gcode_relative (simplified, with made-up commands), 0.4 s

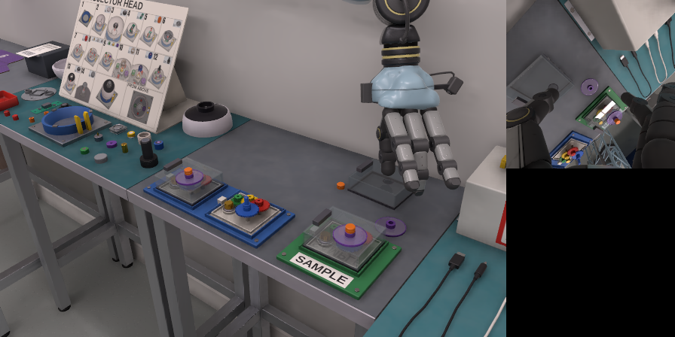R 444 -676 891, -31 -12 -94, -88 -34 33, 113, tips 0 -70 176, 30 122 159, 0 67 178, -30 124 157. Camera -315 -661 1348, 81 26 -52, 28 -96 -5

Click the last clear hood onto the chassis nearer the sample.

G91 G1 X34.1 Y13.3 Z-0.2 A0.5 B-7.9 C18.5 S113.5
